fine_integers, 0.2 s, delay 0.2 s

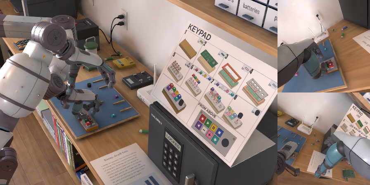R 498 -546 340, 0 0 -100, 100 0 0, 119, tips 21 -14 152, 30 130 154, 6 130 155. L 530 -377 70, 13 4 -99, -95 -27 -14, 9, tips 24 -37 133, 26 -79 136, 8 -55 92. Camera 243 -1536 1018, 34 75 -57, 92 -40 1
49813,-54551,33980,-22212,-22215,-5,11900,2127,-1355,15192,2996,12956,15361,573,13024,15452,52995,-37679,7040,-24073,18280,-1219,913,2368,-3723,13350,2601,-7888,13570,827,-5463,9190

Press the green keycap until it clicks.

49807,-54566,33978,-22217,-22216,-7,11900,2125,-1353,15192,2996,12954,15362,572,13023,15453,53263,-37583,6892,-24073,18278,-1240,906,2382,-3662,13353,2600,-7837,13560,800,-5480,9234
